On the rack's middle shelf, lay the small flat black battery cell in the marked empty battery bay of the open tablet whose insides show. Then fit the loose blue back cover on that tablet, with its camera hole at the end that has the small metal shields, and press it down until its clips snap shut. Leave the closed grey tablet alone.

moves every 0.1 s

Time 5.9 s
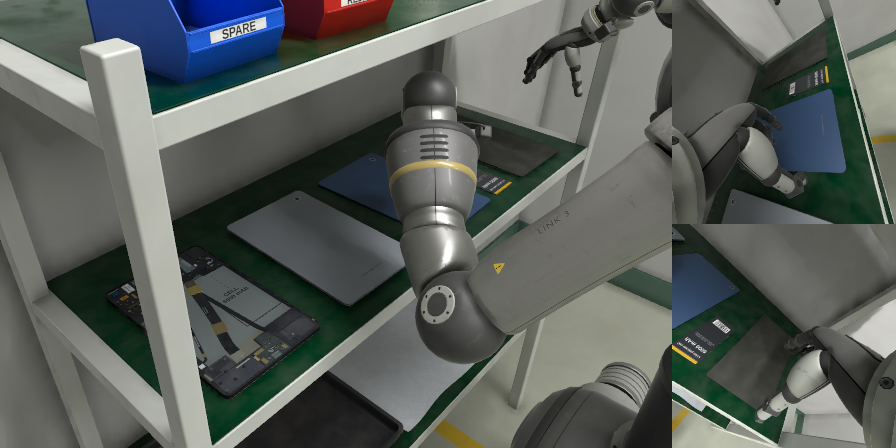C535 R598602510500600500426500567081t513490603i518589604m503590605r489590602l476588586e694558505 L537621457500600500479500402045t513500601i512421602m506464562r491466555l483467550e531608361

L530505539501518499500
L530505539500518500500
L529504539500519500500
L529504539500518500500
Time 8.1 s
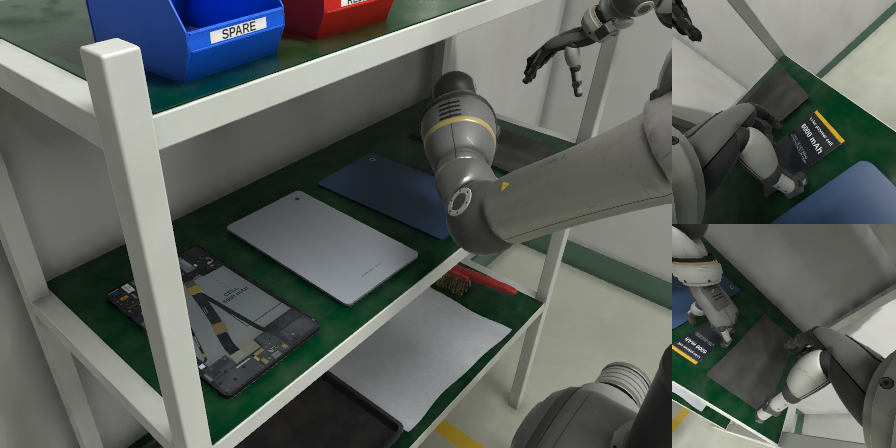C535 R598602510500600500426500567081t513490603i518589604m503590605r489590602l476588586e694558505 L565639495500600500433500426045t513500601i512421602m506464562r491466555l483467550e545605403

L500510500
L500507500
L500506500
L500507500
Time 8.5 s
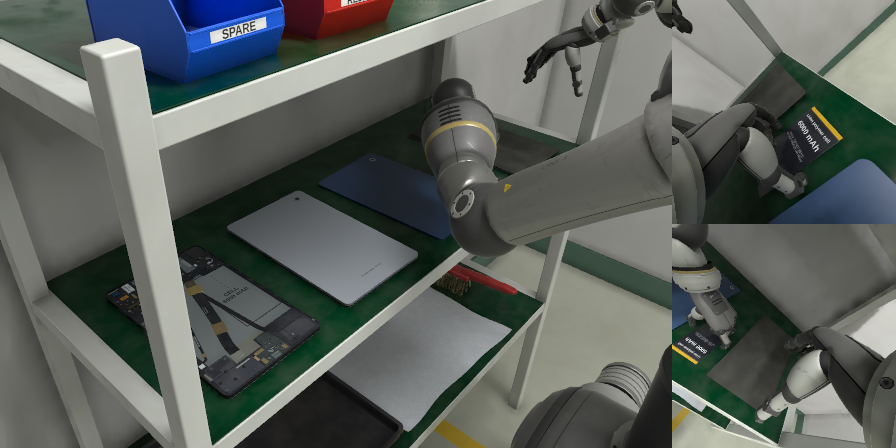C535 R598601510500600500426500567081t513490603i518589604m503590605r489590602l476588586e694558505 L565641495500600500433500426046t513501601i512422602m506464562r491466555l483467550e546605403

Lt500499500
L499507499t500498501
hold
hold
Lt500497498i500502498
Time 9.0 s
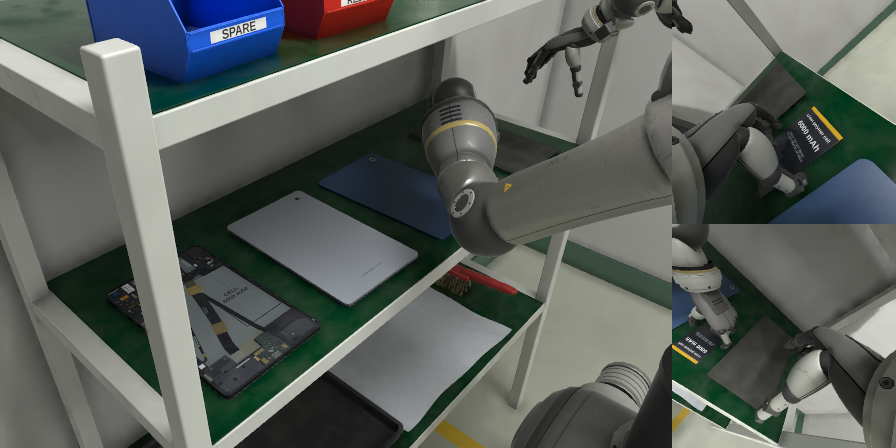C535 R598602510500600500426500567081t513490603i518589604m503590605r489590602l476588586e694558505 L565641495499600500433500426045t513500601i513421602m506464562r491466555l483467550e546605403

Lt500494494i500505494
Li500506494
L501506500t500494494i500505494
Lt500497500i500503500
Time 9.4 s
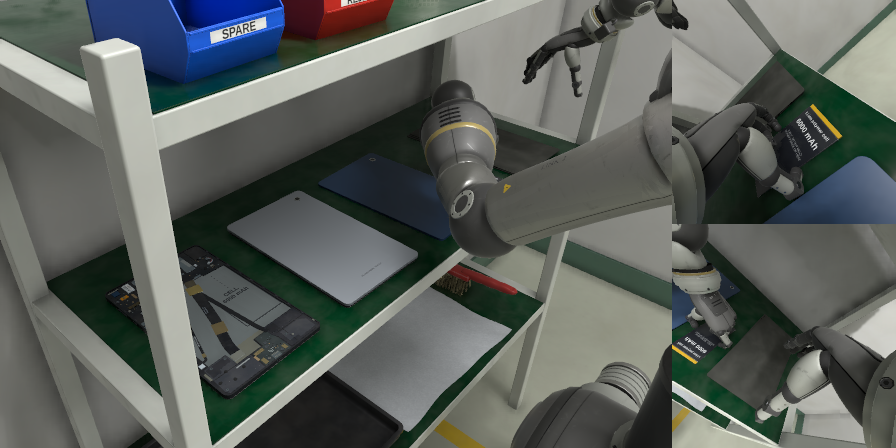C535 R598602510500600500426500567081t513490603i518589604m503590605r489590602l476588586e694558505 L565642495499600500433499426037t513495595i513427595m506464562r491466555l483467550e546606403

Lt500494500i500506500m500500499r500500498l500500498
Lm500500498
Li501505499m500500497r500500498l500500498
Lr500500498l500500498
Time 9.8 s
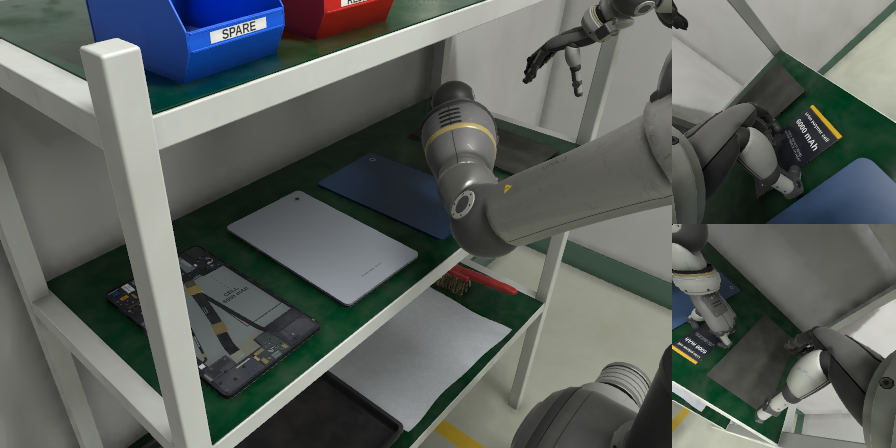C535 R598601510500600500426500567081t513490603i518589604m503590605r489590602l476588586e694558505 L565642495500600500433500426034t512494595i512430595m506464560r491466554l482467548e546606403

L500503499500501500500t501494500i501505499m500500497r500500498
Lt501493500i501506499r500500498l500500498
Lt500492500m500500498r500500498
Lt500491500i501508499m500500498r500500498l501499498
L500502499
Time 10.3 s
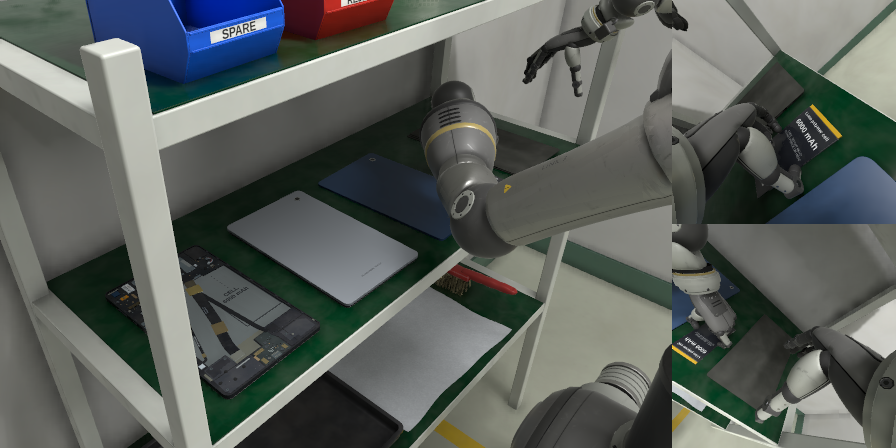C535 R598602510500600500426500567081t513490603i518589604m503590605r489590602l476588586e694558505 L565642495500600500432500426034t513493595i513430595m506463556r492466550l482466545e546606403

L500500499t500490499i501509498m500500498r500499498l501499498
L500498499
L499492499
L497486498m500499498r500499498l499499499
L492483494
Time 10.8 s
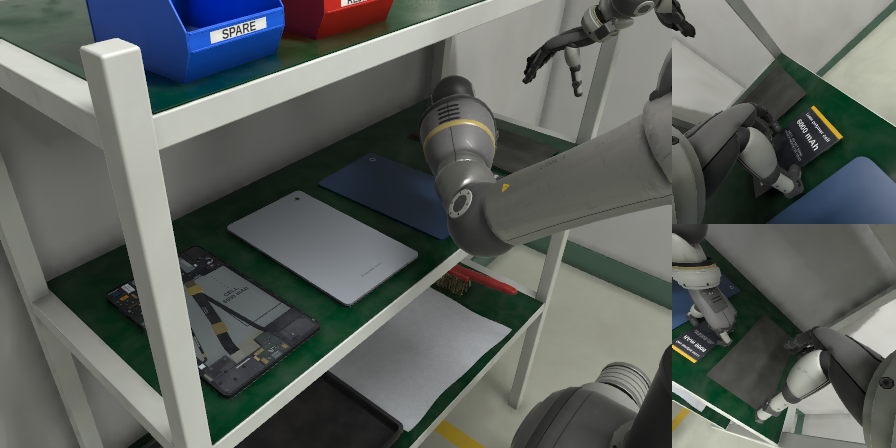C535 R598602510500600500426500567081t513490603i518589604m503590605r489590602l476588586e694558505 L565639495500600500432500427034t513493595i513430595m506463554r492465548l482466544e545605402

L485482488
L477484481
L470489474
L465495470
